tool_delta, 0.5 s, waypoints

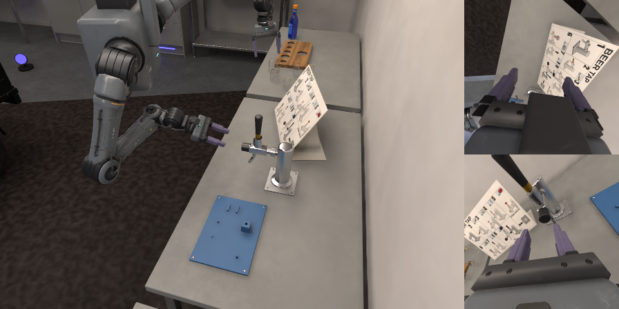R -40 765 1012, 92 38 -8, -26 44 -86, 48. L 154 590 1427, 11 99 -11, 99 -11 2, 94. Base. Camera 942, -1 64 76, 100 1 0

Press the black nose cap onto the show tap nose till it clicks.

R508494477500501500546 L500500500500500500500 B500499500
